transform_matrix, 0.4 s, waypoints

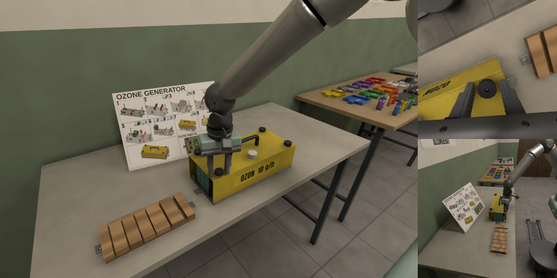R 534 194 117, 0 0 -100, 31 95 0, 38. Base. Camera 129 468 511, 74 -44 -51, -52 -85 -1
matrix: -0.950 0.313 0.004 0.534 0.313 0.950 -0.001 0.194 -0.005 0.000 -1.000 0.117; gripper: 0.038
base: 0.000 0.000 0.000

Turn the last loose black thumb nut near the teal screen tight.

matrix: -0.837 -0.547 0.000 0.534 -0.547 0.837 -0.005 0.194 0.003 -0.004 -1.000 0.116
